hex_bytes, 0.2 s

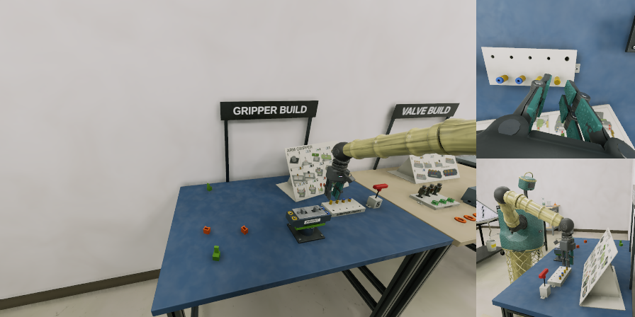R 476 481 673, 0 100 -1, -100 0 6, 27. Base. Camera 559, 0 39 92, 100 0 0

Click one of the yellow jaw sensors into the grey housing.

7FA7F98ED800800800C2A800800800
